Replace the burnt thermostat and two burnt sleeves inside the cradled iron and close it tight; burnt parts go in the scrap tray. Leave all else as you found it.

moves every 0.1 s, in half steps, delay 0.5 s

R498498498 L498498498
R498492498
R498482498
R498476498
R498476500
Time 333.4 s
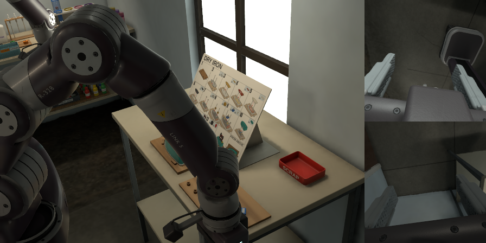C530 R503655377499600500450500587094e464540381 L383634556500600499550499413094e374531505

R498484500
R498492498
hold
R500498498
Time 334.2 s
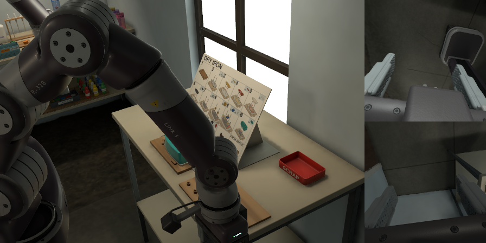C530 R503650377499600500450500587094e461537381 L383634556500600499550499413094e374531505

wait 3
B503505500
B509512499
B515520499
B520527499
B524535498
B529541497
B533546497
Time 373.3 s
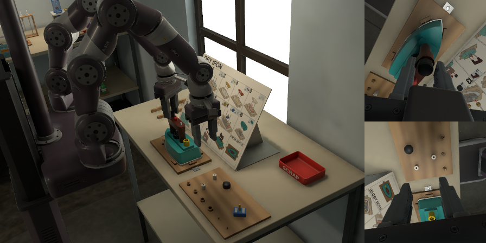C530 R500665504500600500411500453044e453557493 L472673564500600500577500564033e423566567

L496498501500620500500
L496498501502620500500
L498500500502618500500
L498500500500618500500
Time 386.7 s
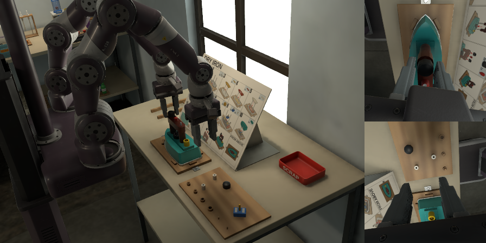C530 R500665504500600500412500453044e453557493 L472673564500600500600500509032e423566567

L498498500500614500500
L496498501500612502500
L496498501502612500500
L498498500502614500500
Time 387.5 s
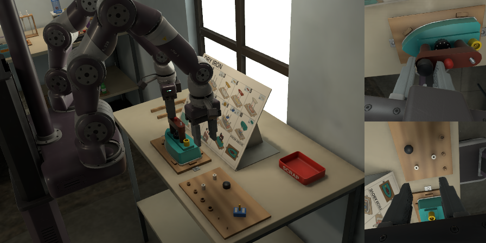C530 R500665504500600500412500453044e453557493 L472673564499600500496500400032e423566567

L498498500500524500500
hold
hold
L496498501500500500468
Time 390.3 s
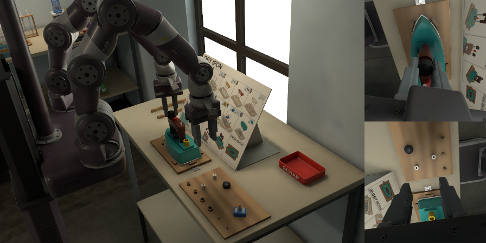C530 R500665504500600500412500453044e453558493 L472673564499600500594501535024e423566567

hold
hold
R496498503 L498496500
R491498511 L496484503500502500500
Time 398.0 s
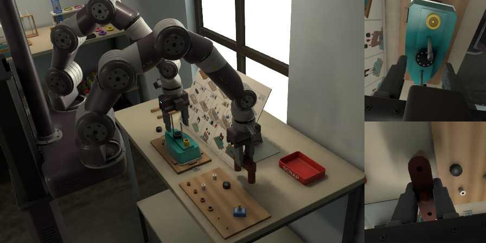C530 R530691505499600500411499454028e485582497 L476683555499600500412500453058e432572562

hold
L496498503
R496496503 L497498505
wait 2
R498498500 L496498501
hold
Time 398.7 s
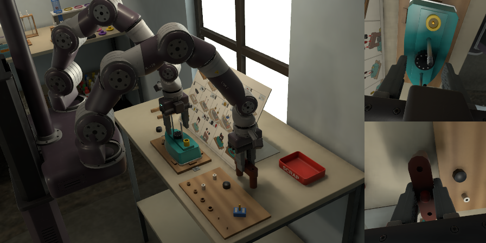C530 R530693504500600500411500454028e485582497 L476684555499600501412500453058e432573562

R498504500 L498504500
R498512500 L498514500
R498516500 L496526501
R498512500 L496538503
R498506500 L498534502
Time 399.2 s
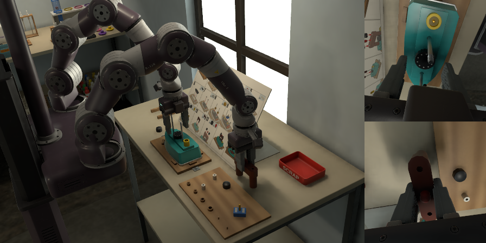C530 R530693504500600500411500453028e485582497 L476684555499600501412500453058e432573562

L496524501
L498510500
hold
hold
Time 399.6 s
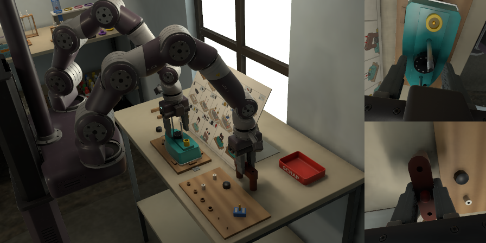C530 R530697504500600500411500453028e487585497 L476689555499600501412500453058e435576561

R498498500
hold
hold
hold
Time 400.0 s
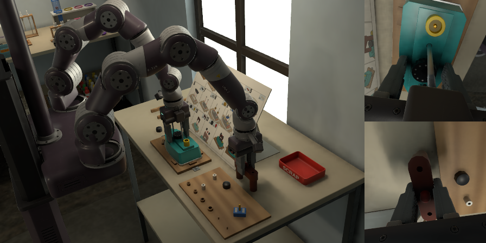C530 R530697504500600500411500454028e487585497 L476693556499600501412500453058e437578561

hold
R498498500500500500516 L498500500498500500460
L498500500498500500460
L496498501500500500460
L496498501500500500490
R496490503 L498490500500500500490
R496476503 L498476502500500500490
R494452503500502498500 L498460500
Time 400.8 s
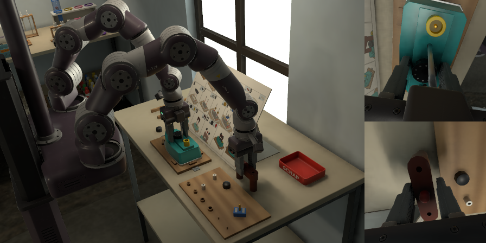C530 R530697504499600500411499454044e487585497 L476693555499600500412499453041e437578561

R492424503500506498500 L498444500
R483406510500520500500 L496434501
R471404524500542502500 L496432501
R459414538500566502500 L498434500
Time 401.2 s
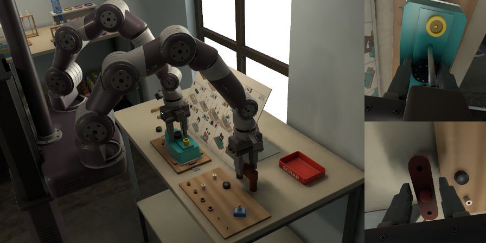C530 R530695505500600500411500453044e486583497 L476691556499600500412499453042e436577562

R448430550500586502500 L498436502
R441446555502598502500 L498434502
R439460555502600502500 L498434500
R439470557500600502500 L497436505
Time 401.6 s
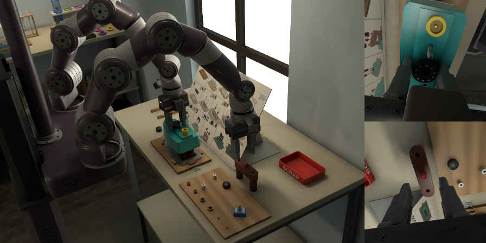C530 R527677507501600500405500469044e476572497 L476678555499600500412499453042e429570563

R437476557500602502500 L491438511
R437480557502602502500 L482444529
R435482557502602502500 L469452551
R435484557502602502500 L457466571
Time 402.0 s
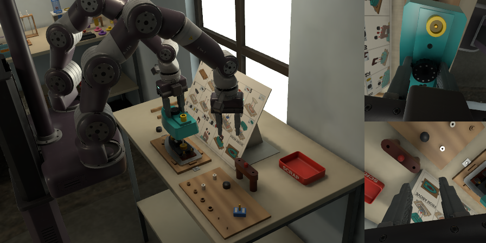C530 R516665518501600500406501535044e464564500 L476664556499600500412499453042e422564564

R435488557502600502500 L449480584502500500500
R437492557502600502500 L446492590
R438496559502602502500 L446502590
R436502559502602502500 L446510590
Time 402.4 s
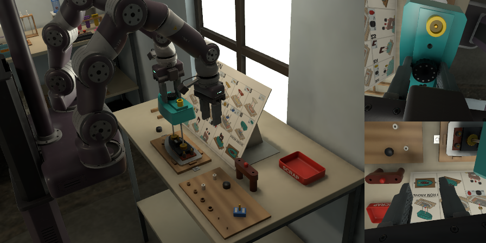C530 R504660530500600499456501590044e455560503 L473653562499600499411499453042e414559567

R435510557502600502500 L446516590
R441524553502592502500 L447520586
R451540543502578502500 L450522578
R466546529500554502500 L462518562
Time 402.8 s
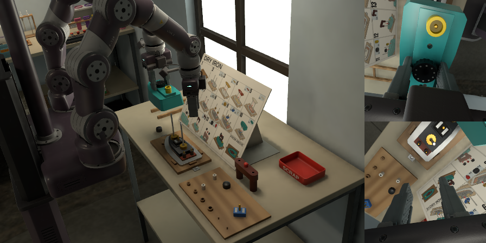C530 R491659542501600499529500596044e449558506 L462651580500600499411500454042e404555573

R482538515500528500500 L474512542
R492524503502510500500 L485506522
R498510498
hold
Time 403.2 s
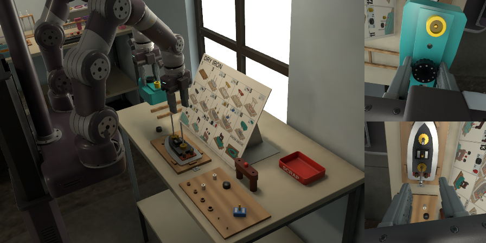C530 R479664553500600499582500557044e446560512 L451655598500600499411500454042e401555577

L498498498
hold
hold
hold
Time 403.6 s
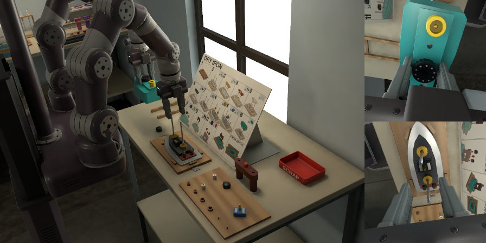C530 R476670555500600499589500546044e447562516 L448657605500600500412499453042e400555579

L501498496
R499500496
L499496496
hold
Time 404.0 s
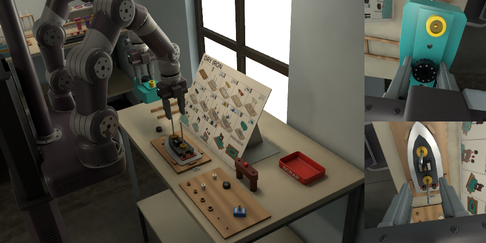C530 R477670555500600500589500547044e448562516 L448657605499600500411499453042e400555579

R498498498
R498500498500500500480 L498498498
R498514498
R498532498
R498552498
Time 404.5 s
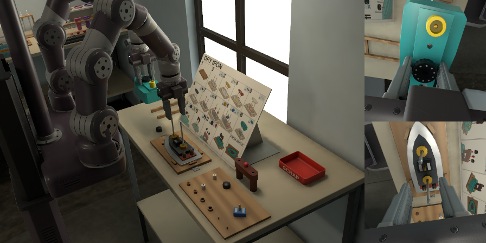C530 R477670555500600500588500547044e448562516 L448657604499600500411499453042e400555579

R498566498
R498572498
R498570498
R498556498
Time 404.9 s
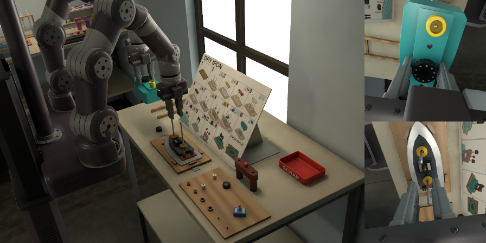C530 R476672555500600500588500547024e449564517 L448657604500600500411499453042e401555579

R498536498
R498518498
R500504498
hold
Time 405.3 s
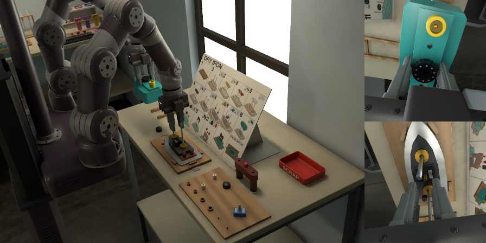C530 R476687555500600499588501547024e454572525 L448657604500600500411499453042e400555579

hold
R498498498500500500476
hold
hold
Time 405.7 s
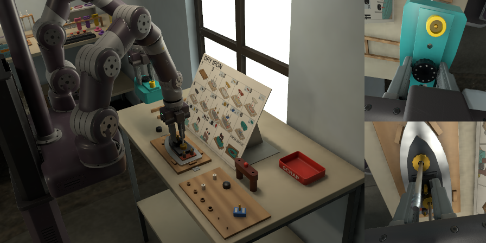C530 R476694555500600499588500547024e456575527 L448657604500600500411499453042e400555579

hold
R500496498
R500484498
R500468498
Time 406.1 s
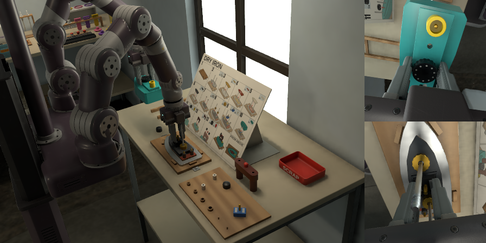C530 R476694555500600500588500547005e456575527 L448657604499600500411499453042e400555579

R502452500500498500500
R508440503500492500500
R523434509500478498500
R542434514499462496500
R560448510499446494500
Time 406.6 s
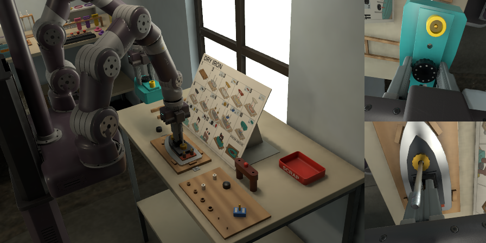C530 R476692555500600500588500547004e455573526 L448657604499600500411499453042e400555579

R573462500499434492500
R581478471497424490500
R585486444496418488500
R585494428494416487500
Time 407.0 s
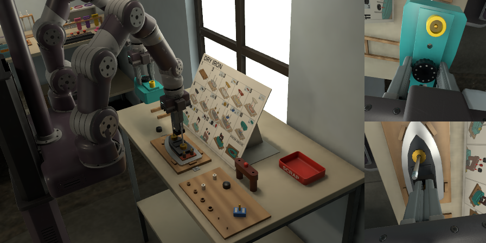C530 R480679556501600500582499557004e453567521 L448657604500600500411499453042e401555579

R584498422492418487500
R584500422490418487500
R585500426488418488500
R587500427486418488500
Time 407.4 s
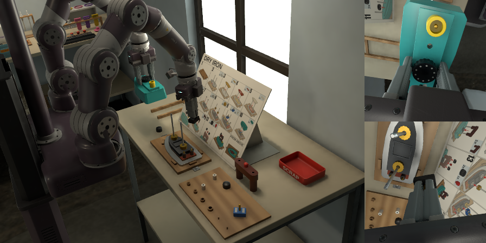C530 R496672554506600501543497590004e458567516 L448657604500600500411499453042e400555579

R589502427486418486500
R591504431486416486500
R592504435484416486500
R594506438480418487500
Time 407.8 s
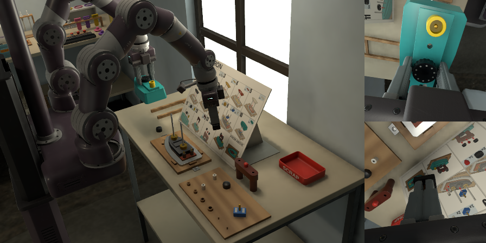C530 R515672538513599502483500599004e465567509 L448657604500600500411500453042e400555579

R597510444480418485500
R601516456480418485500
R604520465478420485500
R605528471478422485500
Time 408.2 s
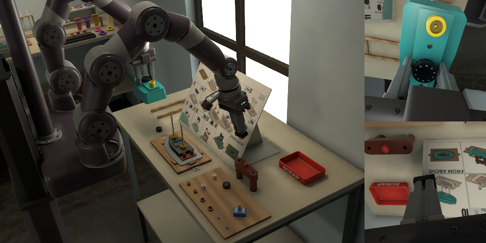C530 R535672523519598503429512569004e474571502 L448657604500600500411500453042e400555579

R600538476478426487500
R584550482480440487500
R563558489484454488500
R538550495491472493500
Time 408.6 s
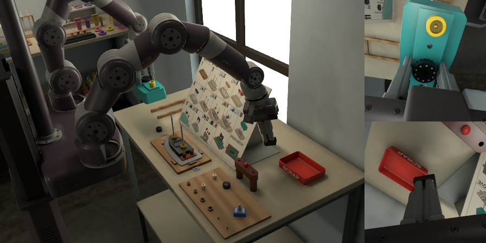C530 R556675513526597504404525514004e486582498 L448657604500600500411500453042e400555579

R514536498497488496500
R502516500
hold
hold
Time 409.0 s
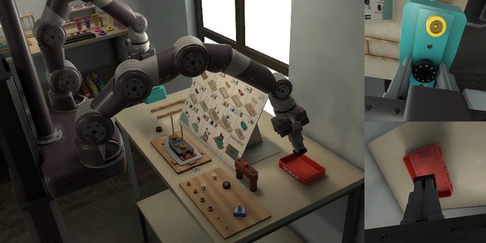C530 R576685508531595504412530463004e498599497 L448657604500600500411500453042e400555579

hold
hold
hold
R496498503
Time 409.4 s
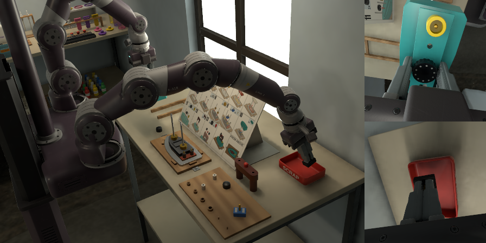C530 R580691507533594504417531454004e500603496 L448657604499600500411499453042e400555579

hold
hold
hold
R498514498
R496532499
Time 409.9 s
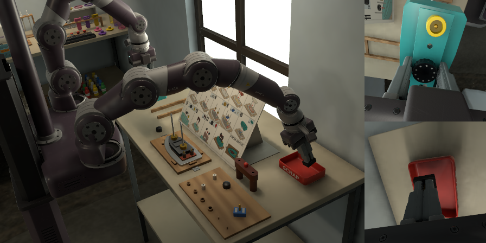C530 R579692507533594504417531454004e500603496 L448657604499600500411499453042e400555579

R494542499500500502500
R494542499498500502500
R496530499
R496514501
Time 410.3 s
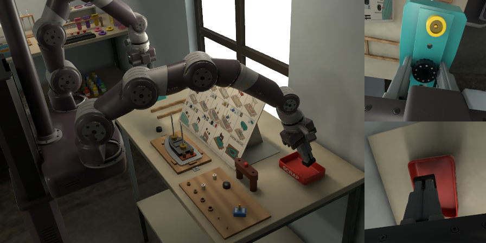C530 R579693507533594504417531454004e500604496 L448657604499600500411499453042e400555579

R496504501
hold
hold
hold
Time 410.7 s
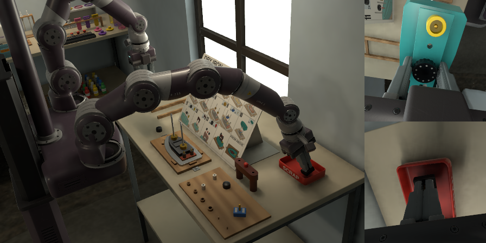C530 R579701507532595504416530454004e502610497 L448657604499600500411499453042e400555579

R498502498500500500520
hold
hold
R498498500
R496488501
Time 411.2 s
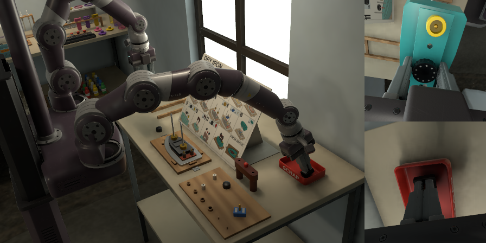C530 R579702507532595504417530454004e502610497 L448657604499600500411499453042e400555579

R496472501
R496456499502502502500
R494440497502508502500
R482438488509528505500
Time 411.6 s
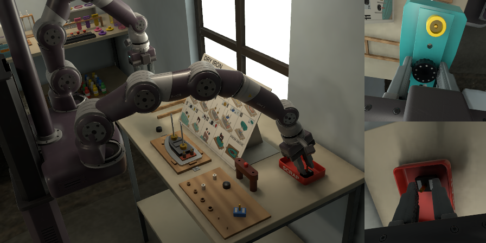C530 R579703507532595504416530454024e502611497 L448657604499600500411499453042e400555579

R465448479519558507500
R451464468526582511500
R447474465526594513500
R446484463526598513500
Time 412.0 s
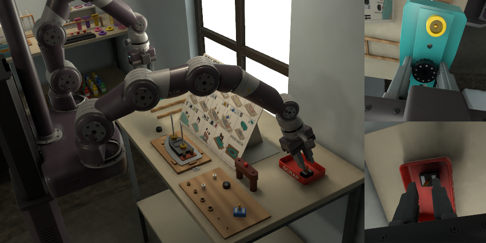C530 R578694507532595504415530456024e500605496 L448657604499600500411499453042e400555579

R446490463526598513500
R444494463524598513500
R444496461522600513500
R444498463520600513500
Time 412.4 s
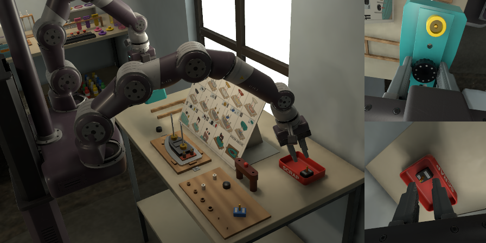C530 R570686501527596503404527512024e495593493 L448657604499600500411499453042e400555579

R444500463518600514500
R444502463518600512500
R444502463516600510500
R444502463514600510500
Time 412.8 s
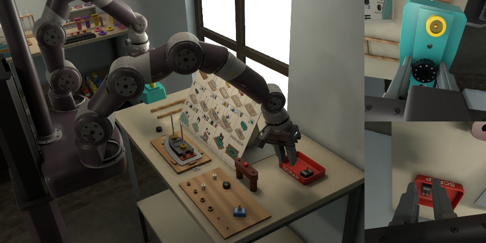C530 R558685493521598502437512577024e490586489 L448657604499600500411499453042e400555579

R444502463512600512500
R446504463510600511500
R446506463508600511500
R444508463507600509500
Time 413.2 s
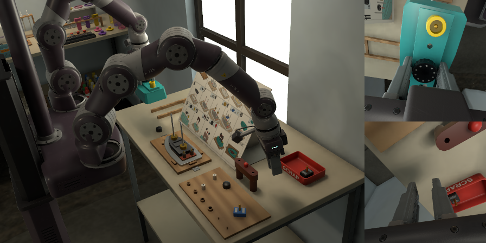C530 R547685485515599502506497600024e486581485 L448657604499600500411499453042e400555579

R444508463505600509500
R447514465503596510500
R451520468501590508500
R462524475501572506500
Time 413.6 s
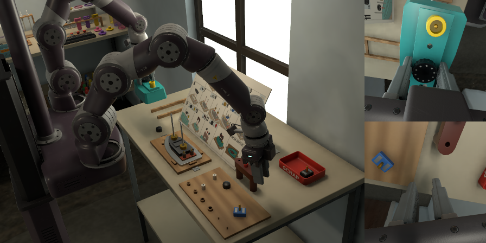C530 R536686477508600500573494568024e483578481 L448657604499600500411499453042e400555579

R476522485501544504500
R487516494498520502500
hold
R498500500
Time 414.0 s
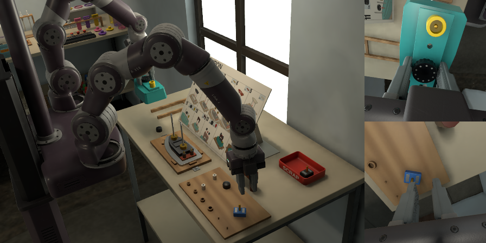C530 R525690470502600500600498504024e481577477 L448657604499600500411499453042e400555579

hold
hold
R496506501
R494516503
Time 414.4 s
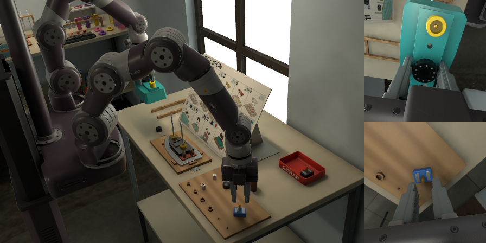C530 R521693468499600499598501482024e482579476 L448657604499600500411499453042e401555579

R492528503
R494534501
R496528501
R496518501
R496508501
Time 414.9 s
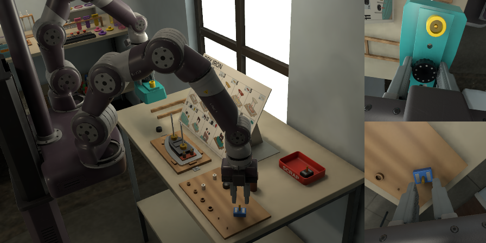C530 R521695468499600499599501483024e482580476 L448657604499600500411499453042e400555579

hold
hold
R498498500502500500476
hold
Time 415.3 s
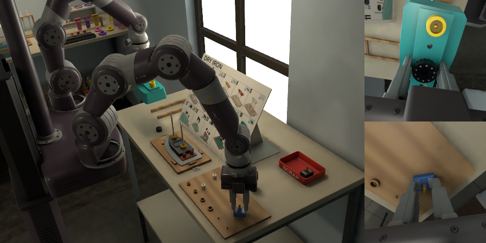C530 R521702468499600499599501483024e485584475 L448657604499600500411499453042e400555579

hold
hold
R498494500
R498480500
